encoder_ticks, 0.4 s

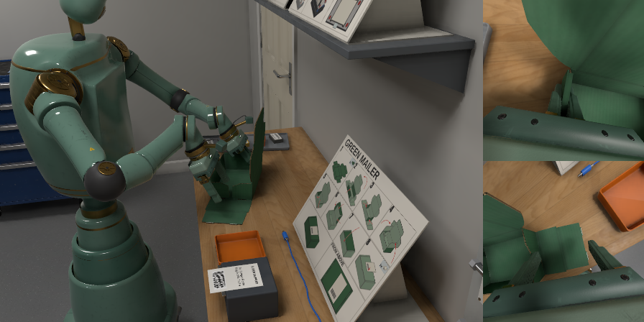R joints 57 46 -67 119 75 -103 -73, 471 -189 95, 41 3 -91, -14 -99 -9, 92. L joints 46 25 -61 97 44 -87 -101, 550 105 30, 58 -7 -81, -12 -99 1, 9. Torso joints 371. Base. Camera 641 -1318 735, -8 89 -44, 100 7 -5
2697,2572,1285,3405,2902,877,1219,92,2569,2336,1352,3149,2549,1058,896,9,371,0,0,2048

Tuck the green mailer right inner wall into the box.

2647,2602,1305,3396,2846,992,1157,92,2564,2351,1361,3152,2559,1097,885,0,371,0,0,2048
